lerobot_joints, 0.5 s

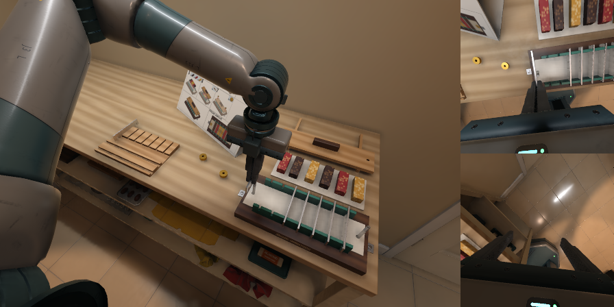R joints 97 85 -91 121 -87 94 -83, 432 -491 125, 0 0 -100, -87 -49 0, 128. L joints 113 23 -111 122 -78 71 82, 474 65 126, 0 2 -100, -18 -98 -2, 3. Torso joints 696. Base. Camera 132 21 562, 67 20 -72, 29 -96 0
{"right_j1.pos": 97.1, "right_j2.pos": 85.1, "right_j3.pos": -91.5, "right_j4.pos": 121.5, "right_j5.pos": -86.6, "right_j6.pos": 94.3, "right_j7.pos": -82.8, "right_grip.pos": 100, "left_j1.pos": 112.7, "left_j2.pos": 23.4, "left_j3.pos": -111.2, "left_j4.pos": 121.5, "left_j5.pos": -77.9, "left_j6.pos": 70.5, "left_j7.pos": 81.9, "left_grip.pos": 2, "t1.pos": 695.6, "forward.pos": 0.0, "left.pos": 0.0, "turn_left.pos": 0.0}

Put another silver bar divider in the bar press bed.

{"right_j1.pos": 97.1, "right_j2.pos": 85.0, "right_j3.pos": -91.5, "right_j4.pos": 121.5, "right_j5.pos": -86.5, "right_j6.pos": 94.3, "right_j7.pos": -82.7, "right_grip.pos": 100, "left_j1.pos": 109.6, "left_j2.pos": 12.5, "left_j3.pos": -110.8, "left_j4.pos": 118.6, "left_j5.pos": -80.2, "left_j6.pos": 67.6, "left_j7.pos": 90.4, "left_grip.pos": 0, "t1.pos": 695.7, "forward.pos": 0.1, "left.pos": 0.0, "turn_left.pos": 0.0}
